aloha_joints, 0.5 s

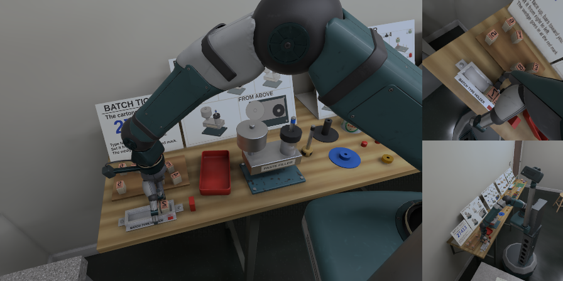R joints -72 48 85 48 52, 193 529 31, -57 -23 -79, 75 25 -62, 44, tips 27 0 124, 23 78 99, 6 40 64. Torso joints 684. Camera -148 335 576, 75 10 -66, 6 -100 -7
[-1.258, 0.846, 1.492, 0.834, 0.912, 0.45, 0.027, 0.000, 0.124, 0.023, 0.078, 0.099, 0.006, 0.040, 0.064, 0.684]

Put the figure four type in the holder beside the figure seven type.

[-1.257, 0.846, 1.491, 0.835, 0.912, 0.63, 0.022, -0.016, 0.122, 0.023, 0.078, 0.099, 0.006, 0.040, 0.064, 0.684]
